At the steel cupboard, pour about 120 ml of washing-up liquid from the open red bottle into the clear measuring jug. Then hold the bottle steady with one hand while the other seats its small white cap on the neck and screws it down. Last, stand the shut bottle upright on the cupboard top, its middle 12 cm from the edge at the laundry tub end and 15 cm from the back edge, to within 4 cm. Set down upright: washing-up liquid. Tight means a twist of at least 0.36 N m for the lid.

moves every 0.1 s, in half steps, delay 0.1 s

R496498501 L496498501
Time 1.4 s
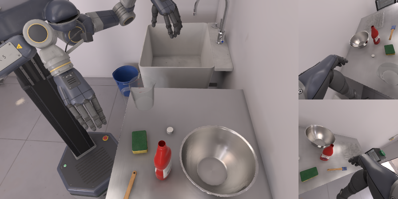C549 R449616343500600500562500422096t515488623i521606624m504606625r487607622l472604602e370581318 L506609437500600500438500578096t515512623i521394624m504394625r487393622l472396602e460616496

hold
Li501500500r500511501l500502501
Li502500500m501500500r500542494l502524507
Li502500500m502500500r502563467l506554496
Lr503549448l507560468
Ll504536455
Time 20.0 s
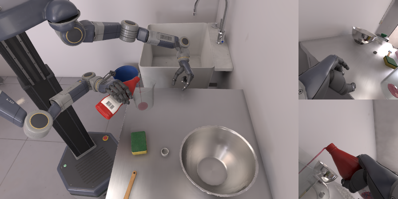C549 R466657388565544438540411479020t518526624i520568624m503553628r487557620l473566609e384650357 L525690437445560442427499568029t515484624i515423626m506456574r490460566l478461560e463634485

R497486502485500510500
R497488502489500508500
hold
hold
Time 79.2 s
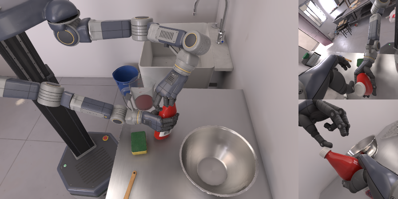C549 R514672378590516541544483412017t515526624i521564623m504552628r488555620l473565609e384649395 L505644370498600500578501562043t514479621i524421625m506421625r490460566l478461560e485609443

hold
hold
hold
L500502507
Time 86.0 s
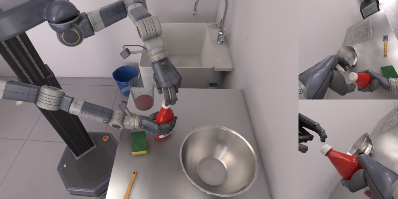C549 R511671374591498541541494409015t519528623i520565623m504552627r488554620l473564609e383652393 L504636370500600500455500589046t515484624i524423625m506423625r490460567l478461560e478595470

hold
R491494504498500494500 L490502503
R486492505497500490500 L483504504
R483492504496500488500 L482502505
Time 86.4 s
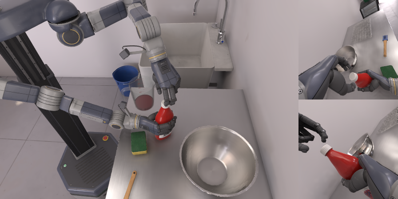C549 R510671375591495541541492409015t518528623i520565623m504552627r488555620l473564609e382653393 L502637371500600500455500589046t515484624i524423625m506423625r490460567l478461560e478595471

R484492502496500491500 L483504504
R490496500498500494500 L490516503
R496496501 L493528500
L496528501e501512502
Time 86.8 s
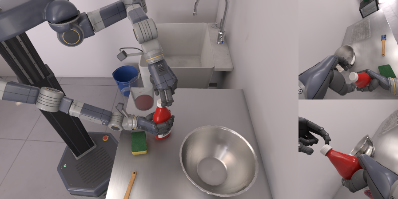C549 R509671375591491541540488409015t518528623i520565623m504552627r488555620l473564609e382653392 L500641371500600500455500589046t515484624i524423625m506423625r490460567l478461560e478597472

L497522500e501508502
L496514501e500504500
Re503502500 L496508501
L496502501500500500500
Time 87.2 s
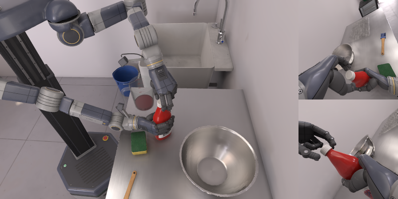C549 R509671375591491542540488409015t518528623i520565623m504552627r488555620l473564609e382653392 L500645371500600500455500589046t515484624i524423625m506423625r490460567l478461560e478598472

hold
hold
hold
hold
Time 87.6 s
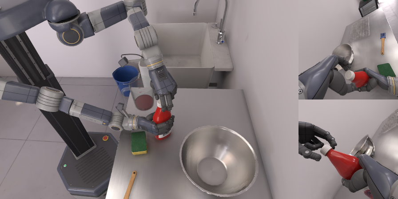C549 R509670375591491541540488409015t518528623i520565623m504552627r488555620l473564609e382653392 L500645371500600500455500590046t515484624i524423625m506423625r490460567l478461560e478598472

hold
hold
hold
hold
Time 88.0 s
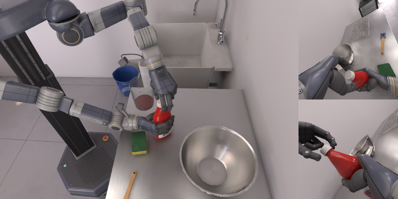C549 R509670375591491541540488409015t518528623i520565623m504552627r488555620l473564609e382653392 L500645371500600500455500589046t515484624i524423625m506423625r490460567l478461560e478598472

hold
Rt498535486l501500500 L497498500t500498500i500502500m500503500
Lt500495500i500505500m500505500
L497498500i500505500m500505500
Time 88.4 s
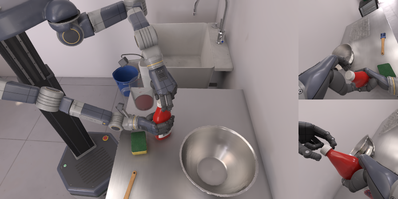C549 R509670375591491541540488409015t518528623i520565623m504553627r488555620l474564609e382653392 L501645371500600500455500590041t515482624i524425625m506425625r490460567l478461560e478598472

Lt500496500i500505500m500505500
Lt500496500i500505500m500505500
Rl500501500 Li500505500m500505500
Lt500497500i500505500m500505500
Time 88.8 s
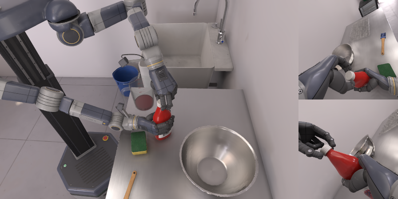C549 R509670375591491541540488409015t518528623i520565623m504553627r488555620l474565609e382653392 L501645371500600500455500590029t515477624i524432625m506433625r490460567l478461560e478598472

L496498501500504500500t500496500i500505500m500505500
L496498501500520500500t500499500i500505500m500505500
L497498500500536500500t500501500i500505500m500501500
L497498500500544500500t501487497i499506498m500505497r500500498l501500499
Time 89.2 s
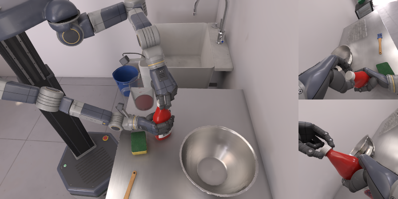C549 R509670375591491541540488409015t517528623i520565623m504553627r488555620l474566609e382653392 L501645371500600500469500595026t515477625i524436626m506436626r490460567l478461560e478601472

L496498501499542498500t502472491i498511496m499511495r500500497l501500497
L496498501499526498500t503462485i497516494m499515493r500500497
L496498501500510500500t501465486i497517493r500500497l501500497
Lt500465486i497519493m500515493r500500497
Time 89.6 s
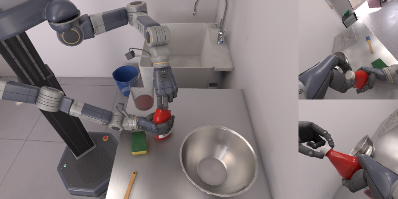C549 R509670375591491541540489409015t517529623i520565623m504553628r488555620l474566609e382653392 L501645371500600500489500599021t518473624i523436625m506438624r490460563l479461557e479606471

Lt499465486r500500497l501499498
L496498501500504500500r500500497l500500498
L496498501500522500500
R496498501498498501500 L497498500500540500500t498465486i498519493r500499497l500500498e508514480
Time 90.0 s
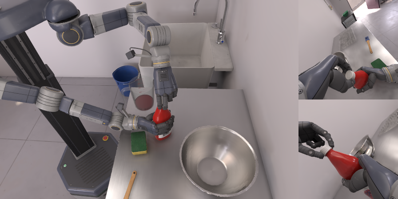C549 R509670375591491541540488409015t517529623i520565623m504553628r488555620l474566609e382653392 L500645371500600500495500600021t519473624i523436625m506438624r490460560l479461554e479607470

Rt500535486l499500500 L496498498500550500500
R498496501 L494496499499548498500
L494496499499530498500t493465485m500512495r500499498l500499499
L493498500500512500500
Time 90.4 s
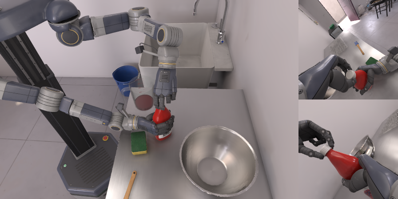C549 R509670374591491541540488409015t518529623i520564623m504553628r488555620l473566609e382653392 L501645371500600499526501597020t523473624i523435626m506440624r490459557l478460552e481610465

Lt490465485r500499499l500499499
hold
L496498501502506499500t489465485r499498499l500499499
L496498501502526499500
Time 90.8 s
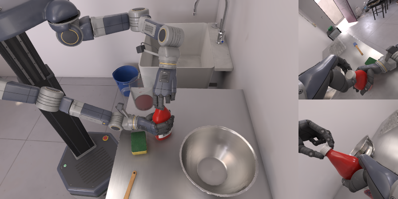C549 R509670375591491541540488409015t518529623i520564623m504553628r488555620l473566609e382653392 L501645371500600500530500596020t523473624i523435626m506440624r490457556l478459551e481610464

L496498501500546500500t487465485e511500460
Rm501482490l501499500 L494498499500536500500
Lt485465484m500509495
Lt492466485i498521492m499508496
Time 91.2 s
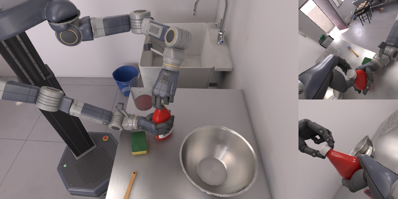C549 R509670375591491541540487409015t517529623i520564623m504553627r488555621l473567609e382653392 L500645370500600499548501588000t503455617i523441624m507446622r490457556l478458551e482610459

Lt513475490i498520493m499511495
Lt514486495
Lt513488495i498513495m498515493
Rt503535486m501483491l500499500 Lt511487494i497512495m497517492
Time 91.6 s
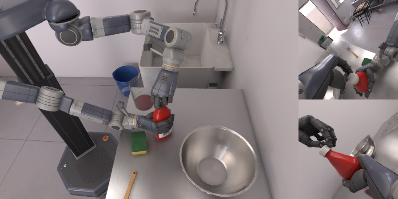C549 R509670376590493542541486410015t516528623i520564623m504552627r488555621l473567609e382652392 L500645370500600499548501588000t507449616i524448623m506443624r490457556l478458551e482610459

Lt511486494i497512495m499518492
hold
Lt510485493i497512495m502518491
Lt508485493i496512495m497520490
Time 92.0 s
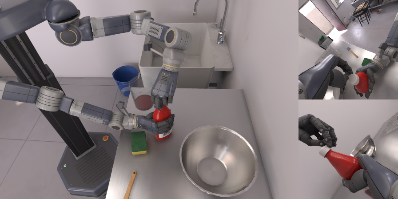C549 R509670376590493542541485410015t516528623i520563623m504552627r488555621l473568609e382652392 L500645370500600499548501587000t511448617i524451623m508443626r490457556l478458551e482610459

Li496512495m497521489
Lt508484492i497513495
Lt509484491i499514494
L502500503m498521488
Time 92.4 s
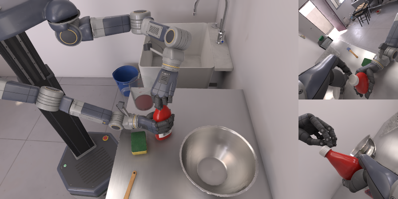C549 R509671376590494542541486410015t516528623i520564623m504552627r488555621l473568609e382652392 L500644370500600499549501587000t509448618i519451624m506443626r490457556l478458551e482610459

Rt504535486l499499500 L505498487t509483490i500514493m498522488
L507490475t508482490
L503470480
Rt503535486l501498500 L500456493
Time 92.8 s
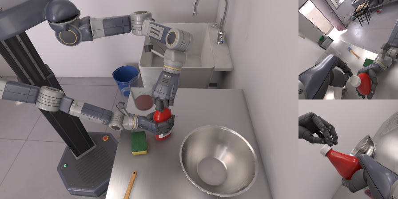C549 R509671375591493542541488410015t518529623i520564623m504552627r488555620l472567609e382653392 L501641365500600500548500588000t511449618i520456622m507444627r490457556l478458551e483608454

L497468500
hold
hold
hold
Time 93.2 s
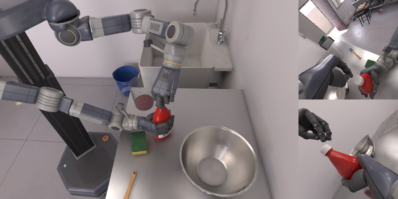C549 R509670375590492542541488410015t518529623i520565623m504552627r488555620l473566609e382653392 L501638366500600500548500588000t510449618i520457622m507444627r490457556l478458551e484606453

Lt507488495i500505498m498518491r500499498l500499498
Lt506496498i501501500m498513493
Lt506503501i502497502m499509496r500499498
Lt505510503i502495503m500506498r500499499
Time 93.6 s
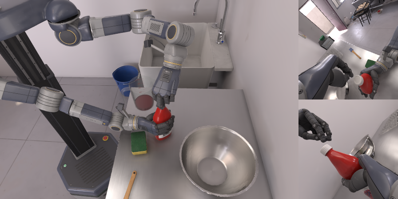C549 R509670375590492542541488409015t518529623i520565623m504552627r488555620l473566609e382653392 L501638365500600500548500588000t511451619i522455623m506445627r490456554l477457549e484606453

Lm500505498r500501502l501501502
R496498501t501520494i500498500m501490496 L496498501500496500500t504510503i502494502m499502499r500501501l500500502
Rt500502500i500499500m500499500 L497498502500488500500t503518504i503486503m500489501r500502505l501501503
Rt500499500i500501500m500501500r500502500l500502500 L496498505500482500500t502528503i504472503m500476501r500502508l501502505e497494520
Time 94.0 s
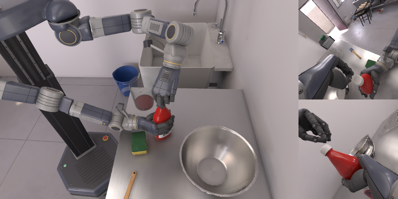C549 R509671375590492542541488410018t519526624i520565623m504553628r488555620l473566609e382653392 L501638366500600500544500590002t515463623i525447626m506445627r490458556l478458551e483606455

Rt500499499i500503500m500502499r500503500l500503500 L495498506500478500500t500528501i500474501m500474500r500502509l501502506
Rt500499499i500504500m500503499r500505500l500504500 L495498506500474500500i498481498m500481498l500501503
R496496501t499496500i500509501m500509500r500508500l500506500 L495498506500470500500i497490498r500501503l500500502
R497496500500502500500t498485501i500520502m500523498r500519501l500515500 L497498507500468500500r500500502l500500502
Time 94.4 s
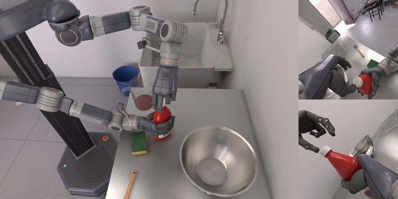C549 R509670375590492542541488409027t518523623i520570623m504559627r488560620l473571609e382653392 L501638367500600500526500597056t515490624i524419626m506417626r490460565l478460556e482605460

Rt497477501i500526502m501534497r500525502l500520500 L497498507500466500500t500500501i499498499r500500501
R496500501500500500500t498476500i500522501m501531498r500527501l500521497 L496498508500466500500e491484529
Rt499487500r500520500 L496498508499466498500l501500501
R496498501m500507500r500512499l500506498 L497496507499464498500
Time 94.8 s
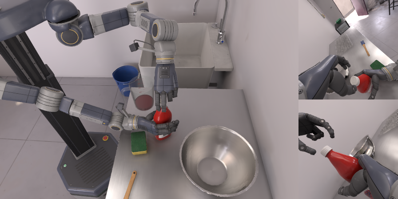C549 R509670375591492541540488409086t515497624i521599626m504596625r488594622l473594607e382653392 L501638368500600499496501600058t515490625i524417625m506416626r490460566l479460559e480602467

Ri500499500 L497498507500464500500
Rt500501500i500497500 L496498508500466500500l500501501
L496498508500468500500e492474516
L497498507500470500500e495472506
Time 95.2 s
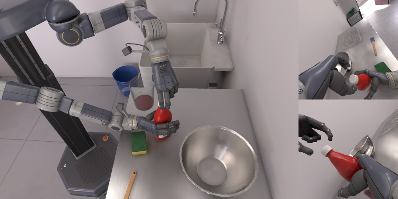C549 R509670375591492541540488409084t515497624i520597626m504597625r488597621l472597606e382653392 L501638370500600500473500596058t515490625i524417625m506416626r490460566l479461559e478597471

L496496505500472500500
L496498505500474500500
L496498505500478500500
L497498502500484500500
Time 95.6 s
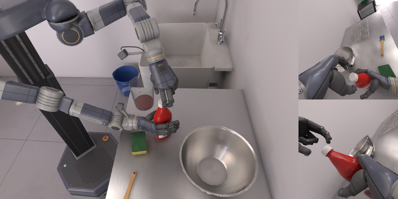C549 R509670375591492541540488409084t515498624i520596626m504597625r488597621l472597606e382652392 L501638371500600500454500589058t515490625i524417625m506416626r490460566l479461560e477593472

hold
R493498500 L496498501
R484496494
R469494488
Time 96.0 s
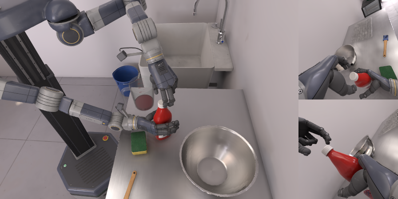C549 R508670374591492541540488409084t515498624i520596626m504597625r488597621l472597606e381654393 L501638371500600500452500588058t515490625i524417625m506416626r490460566l479461560e477592472

R452492480
R440490474
R433488471
R433484471
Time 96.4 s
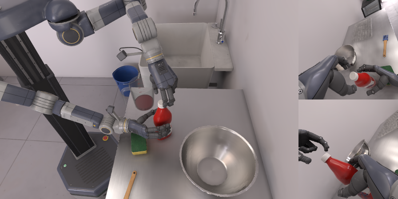C549 R494668368591492541540488409084t515498624i520596626m504597625r488597621l472597606e367664395 L501638371500600500452500588058t515490625i524417625m506416626r490460566l479461560e477592472

R433474471
R437464473
R444456476
R452456480
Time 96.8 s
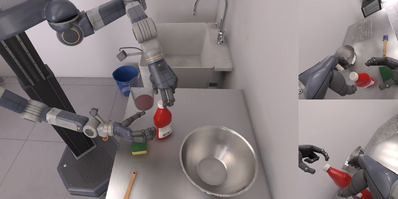C549 R483662363591492541540488409084t515498624i520596626m504597625r488597621l472597606e353673390 L501638371500600500452500588058t515490625i524417625m506416626r490460566l479461560e477592472

R465466485
R480478492
hold
hold
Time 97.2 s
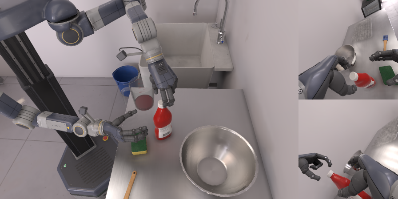C549 R478657361591492541540488409084t515498624i520596626m504597625r488597621l472597606e348675386 L501638371500600500452500588058t515490625i524417625m506416626r490460566l479461560e477592472

hold
R496498501
L496502498t500495500i500505500m500505500
L495514496
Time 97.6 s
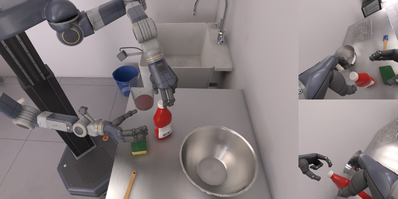C549 R478657361591492541540488409084t515498624i520596626m504597625r488597621l472597606e348675386 L501638371500600500452500588056t515489625i523418625m506417626r490460566l479461560e477593472

L497522495i500505500m500506500e502504496
L498524497t500496500i500505500m500506500
L497520500t500496500i500505500m500506500
L497512500t500496500i500505500m500506500
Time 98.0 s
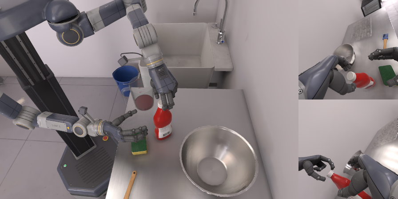C549 R478657361591492541540488409084t515498624i520596626m504597625r488597621l472597606e348675386 L501643370500600500452500588042t515483625i523425625m506426626r490460566l479461560e478594471

L496506501t500496500i500505500m500506500
L496502501t500495500i500505500m500506500
Lt500495500i500505500m500506500
Lt500495500i500505500m500506500
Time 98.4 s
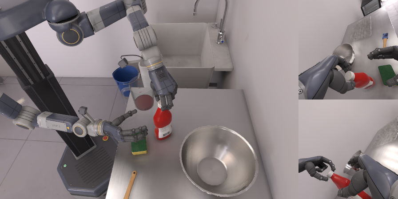C549 R478657361591492541540488409084t515498624i520596626m504597625r488597621l472597606e348675386 L501645370500600500452500588030t515478625i523432625m506433626r490460566l479461560e478595471

L498498501t500495500i500505500m500506500
Lt500499500i500505500m500501499
Li500505500
Lt500496499i500501500m500503499
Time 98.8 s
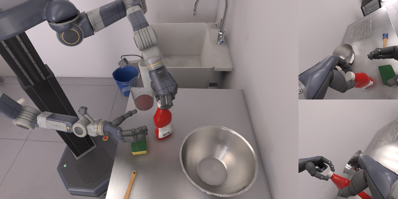C549 R478657361591492541540488409084t515498624i520596626m504597625r488597621l472597606e348675386 L501644370500600500452500588026t515477625i524437626m506435626r490460566l479461560e478595471

Lt500487497i499503499m500507498r500500499l500500499
Lt501477494i499508497m500511496r500500497l501500497
Lt502471491i498512496m500514494
Lt502473491i498512496m499515494r500500497l501499497
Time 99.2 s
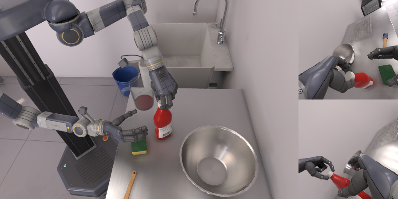C549 R478657361591492541540488409084t515498624i520596626m504597625r488597621l472597606e348675386 L501645370500600500452500588022t516474625i524438625m506436626r490460564l479461557e478595471

Lr500500497
Lr500500497l500500498
Lr500500497l500500498
hold
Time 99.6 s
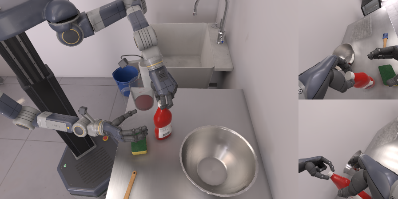C549 R478657361591492541540488409084t515498624i520596626m504597625r488597621l472597606e348675386 L501645370500600500452500588021t516473624i523438625m505436626r490460560l479460554e478595471

Lr500499497l500499498
hold
L497492500
L500484503r500499499l500499498
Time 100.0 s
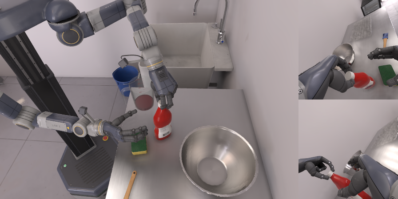C549 R478657361591492541540488409084t515498624i520596626m504597625r488597621l472597606e348675386 L501644370500600500452500588021t516473624i523438625m505436626r490459558l478459552e478595471

L509474509
L522470517500498500500
L544472528500496500500t501474491r499499499
L565480540500494500500e493504517
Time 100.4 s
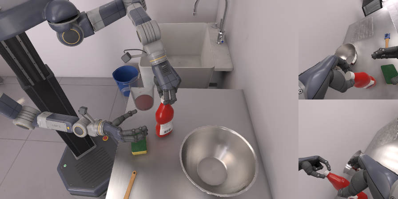C549 R478657361591492541540488409084t515498624i520596626m504597625r488597621l472597606e348675386 L507639374500600500451500587021t516473624i523438625m505436626r490458557l478459551e477594473

L578488548500494500500e493506517
L583492552500494500500e497512510
L583492552500492500500e501514502
L583492552500492497500e502512499
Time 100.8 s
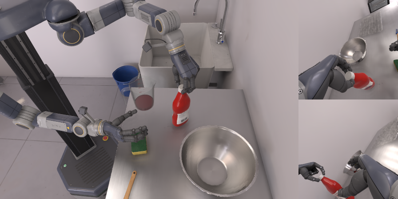C549 R478657361591492541540488409084t515498624i520596626m504597625r488597621l472597606e348675386 L526638385499600500446500584021t516473624i523438625m505436626r490458556l478458551e476596476

L583494552500494497500e506512491
L581498553500494500500t500475491r500499499e506516488
L583500552500492500500e509512481
L583502552500492497500e513508474
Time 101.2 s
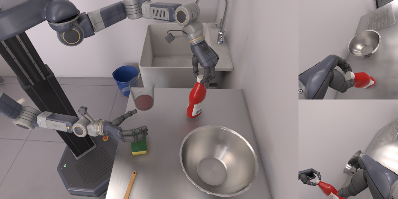C549 R478657361591492541540488409084t515498624i520596626m504597625r488597621l472597606e348675386 L545638396499600500442500582021t515473624i523438625m505436626r490457556l478458551e477599473

L583504552500494497500e516508464
L578504548500494500500e518506453
Re506500505 L562506539500494500500e516504454
L544510530500496497500e515508462
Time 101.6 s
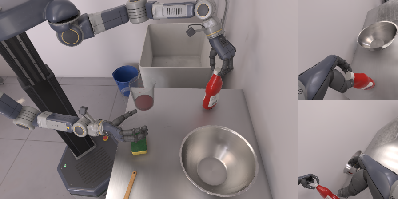C549 R478657361591492541540488409084t515498624i520596626m504597625r488597621l472597606e348676386 L562640407499600499439500579021t515473624i523438625m505436626r490457556l478458550e481601465

L523514518e508508477
L506516508e503508490
L500512503
L496506501
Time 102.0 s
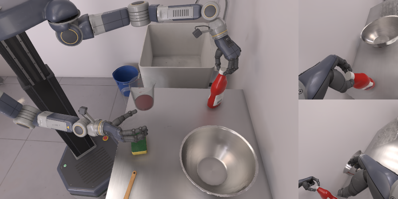C549 R478657361591492541540488409084t515498624i520596626m504597625r488597621l472597606e348675387 L566644409500600500438500579021t515473624i523438625m505436626r490457556l478458550e482603463

L494500499
hold
hold
L497500502t500482495i499509497m501511496
